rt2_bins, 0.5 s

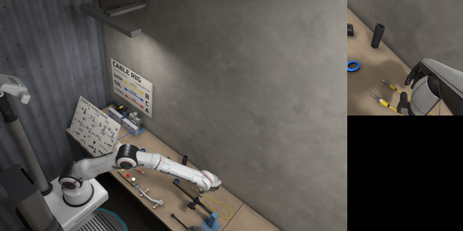R 604 -494 41, -8 -4 -100, 98 18 -9, 11, tips 24 43 154, 25 90 156, 9 62 105, -14 57 94, -31 56 84. Base. Camera -222 -851 1439, 58 46 -68, 67 -74 8

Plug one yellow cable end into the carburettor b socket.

0 123 143 112 128 128 128 234 128 128 128 128 128 128 128 128 128 128 128 128 128 128 128 128 128 128
